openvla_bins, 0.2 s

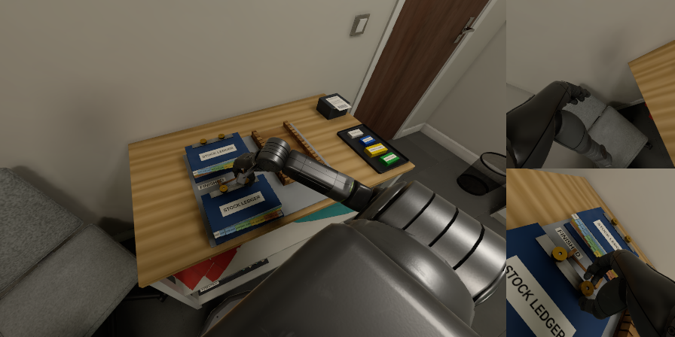R -28 40 720, 1 64 77, -70 -54 46, 29, tips 15 25 125, 24 69 125, 6 69 125, -10 43 56, -22 42 51. L -465 -39 320, 0 64 77, 62 61 -50, 96, tips 15 12 123, 21 -106 124, 4 -106 125, -13 -107 122, -28 -104 102. Base. Head -38 50. Camera 663, 0 -64 -77

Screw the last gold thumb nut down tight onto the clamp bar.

128 128 128 127 81 72 80 128 128 128 128 128 128 128 129 128 128 127 133 128 126 132 128 128 128 128 128 128 255 128 128 128 128 128 128 128 128 128 128 128 128 128 128 128 128 128 128 128 128
